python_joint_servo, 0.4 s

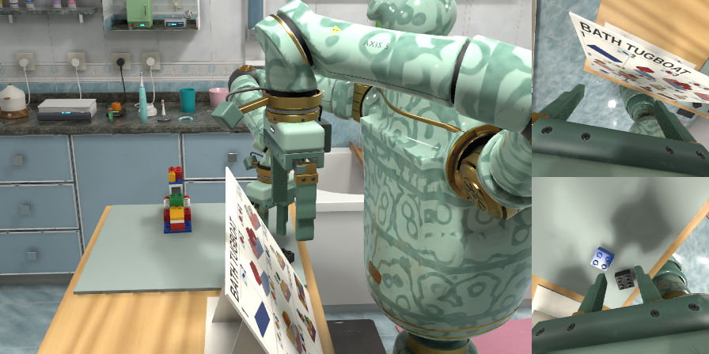R joints 100 43 -102 138 -127 98 -60, 323 -147 65, 0 0 -100, -82 -57 0, 46. L joints 158 54 -127 108 164 -117 84, 405 295 314, -1 1 -100, 0 -100 -1, 110. Torso joints 315. Base. Camera 591 967 619, -21 -91 -35, -98 22 0
right.servo_j([1.748, 0.747, -1.780, 2.402, -2.217, 1.716, -1.044])
right.gripper.move(0.046)
left.servo_j([2.754, 0.935, -2.211, 1.891, 2.863, -2.045, 1.473])
left.gripper.move(0.110)
torso.move(0.315)
base.move(0.000, 0.000, 0.000)

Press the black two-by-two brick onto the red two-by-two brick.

right.servo_j([1.710, 0.644, -1.781, 2.418, -2.253, 1.707, -0.977])
left.servo_j([2.753, 0.937, -2.210, 1.891, 2.863, -2.044, 1.472])
